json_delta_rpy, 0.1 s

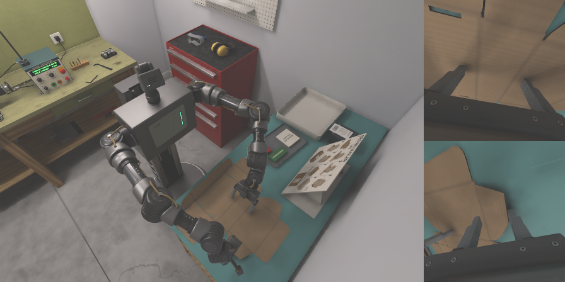R 720 -148 32, 7 41 -91, 4 -91 -41, 51. L 599 35 18, 0 -43 -90, 100 0 0, 107. Base. Camera 823 -352 1098, -45 42 -79, 71 71 -3

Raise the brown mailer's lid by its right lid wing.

{"right": {"position": {"x": -0.4, "y": 1.9, "z": 6.4}, "rotation": {"roll": -0.5, "pitch": -0.3, "yaw": -0.1}, "grip": 0.44}, "left": {"grip": 0.98}}
